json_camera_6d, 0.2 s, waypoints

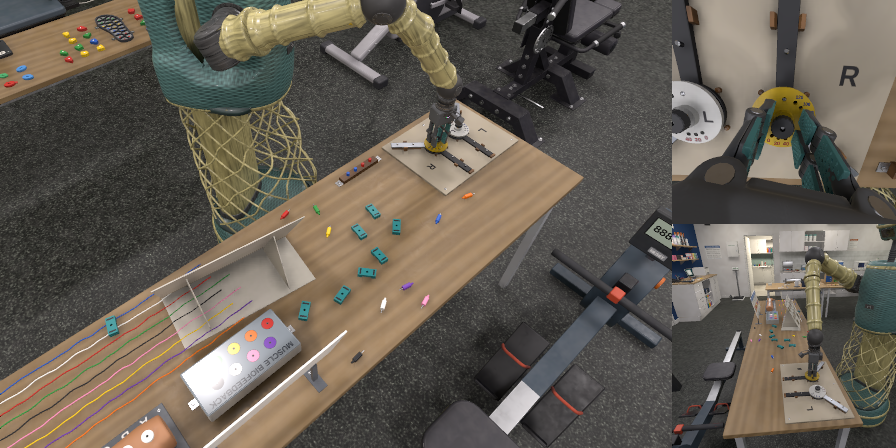R 376 -320 1732, -1 61 79, -89 36 -29, 33. Base. Camera 1232, 0 -61 -79
{"arm": {"position": [0.376, -0.320, 1.732], "rotation": [0.461, 0.702, -0.543, -0.887, 0.360, -0.287], "gripper": 0.033}, "base": [0.000, 0.000, 0.000]}

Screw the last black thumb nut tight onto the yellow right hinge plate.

{"arm": {"position": [0.376, -0.319, 1.732], "rotation": [0.814, 0.461, -0.354, -0.581, 0.641, -0.502], "gripper": 0.034}, "base": [0.000, 0.000, 0.000]}
